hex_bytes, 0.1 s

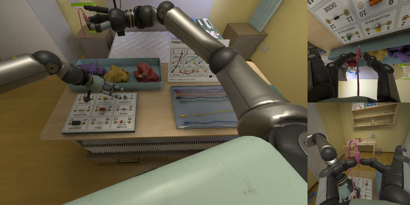R -250 191 502, -97 0 -25, -25 0 97, 6, tips 0 -13 129, 23 91 138, 0 10 131, -23 91 138. L -263 502 458, 20 86 47, -91 -1 41, 22, tips 0 20 145, 23 -100 131, 0 -19 147, -23 -100 131. Base. Head -19 54. Camera 685, 0 81 58, 100 0 0

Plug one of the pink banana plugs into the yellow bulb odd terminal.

800800800800800800FFF800800800800800800800800800800800800800800800800800800E988007EA800800800800800818800800800800800800800800800
